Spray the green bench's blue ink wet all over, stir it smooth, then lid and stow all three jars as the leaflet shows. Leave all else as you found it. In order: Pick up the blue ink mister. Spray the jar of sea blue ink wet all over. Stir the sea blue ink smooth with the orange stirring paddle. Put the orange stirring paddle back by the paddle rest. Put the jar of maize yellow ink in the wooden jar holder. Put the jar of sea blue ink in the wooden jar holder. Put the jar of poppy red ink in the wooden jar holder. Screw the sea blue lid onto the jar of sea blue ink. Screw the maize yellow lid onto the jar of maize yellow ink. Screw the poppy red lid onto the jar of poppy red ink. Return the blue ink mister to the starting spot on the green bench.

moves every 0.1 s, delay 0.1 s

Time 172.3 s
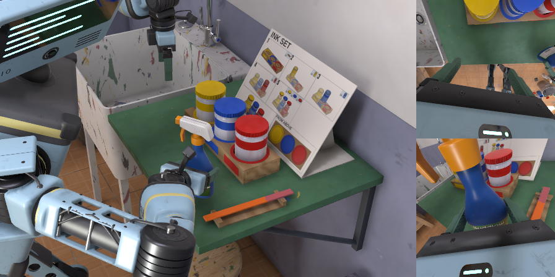C536 R496725531540534585591500458079e480680412 L468689598500600501522501402105e413657647

hold
hold
R500503500
R500508500
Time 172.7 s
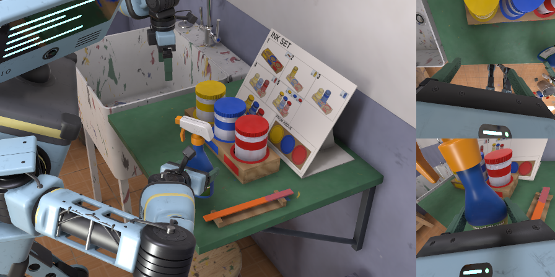C536 R496725531540534585591500458079e480680412 L468689598500600501522501402105e413657647

R500514499
R500518499
R500517499
R499513500
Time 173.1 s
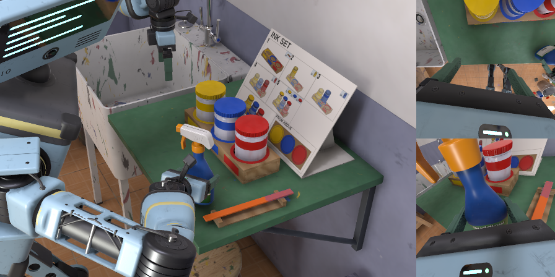C536 R496732531540534585591500458079e480685413 L468689598500600501522501402105e413657647

R499508500499500500500
R499504500
R500503499
hold
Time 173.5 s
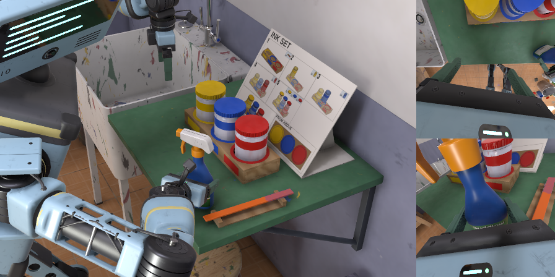C536 R496735531540534585591500458079e480688413 L468689598500600501522501402105e413657647

hold
hold
hold
hold
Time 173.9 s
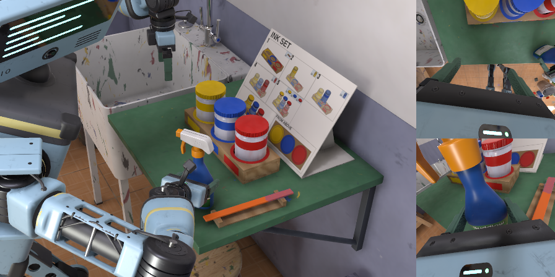C536 R496735531540534585591500458079e479688413 L468689598500600501522501402105e413657647

hold
hold
hold
hold
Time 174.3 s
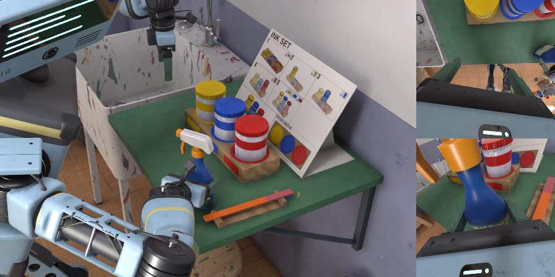C536 R496735531540534585591500458079e479688413 L468689598500600501522501402105e413657647

hold
hold
hold
hold
